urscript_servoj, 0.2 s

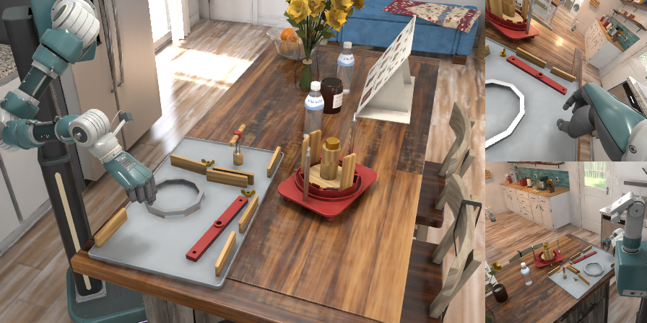R joints -48 18 73 121 53 -69 10, 141 -564 130, 7 5 -100, 66 -76 1, 11, tips 15 28 124, 15 65 126, 6 43 74, -10 40 66, -21 39 59. Torso joints 886. Base. Camera 79 -1581 904, 25 79 -56, 95 -31 -2
servoj([-0.8455, 0.3072, 1.2674, 2.1078, 0.9264, -1.2112, 0.1695])
rq_move(226)
set_thumb([0.015, 0.028, 0.124])
set_index([0.015, 0.065, 0.126])
set_middle([0.006, 0.043, 0.074])
set_ring([-0.010, 0.040, 0.066])
set_little([-0.021, 0.039, 0.059])
set_torso([0.886])
set_base([0.000, 0.000, 0.0000])

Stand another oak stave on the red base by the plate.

servoj([-0.8919, 0.1728, 1.3050, 2.0661, 1.0091, -1.1290, -0.0741])
rq_move(225)
set_middle([0.006, 0.044, 0.074])
set_little([-0.021, 0.040, 0.058])
set_base([0.000, 0.000, 0.0003])
